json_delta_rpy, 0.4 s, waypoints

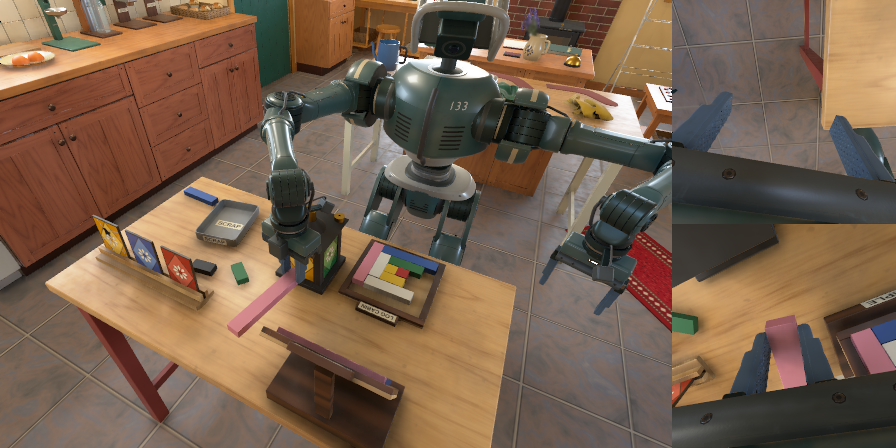R 601 -122 947, 0 0 -100, 18 98 0, 28. L 378 400 940, 0 0 -100, -30 -95 0, 96. Base. Camera 1029 168 1510, -69 -32 -64, -44 90 3

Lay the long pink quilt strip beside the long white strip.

{"right": {"position": {"x": -21.6, "y": 103.0, "z": 35.9}, "rotation": {"roll": 0.2, "pitch": -0.1, "yaw": -26.0}, "grip": 0.00}, "left": {"position": {"x": -0.1, "y": -0.1, "z": 0.2}}, "base": {"forward": 0.0, "left": -0.3, "turn_left": 0.0}}
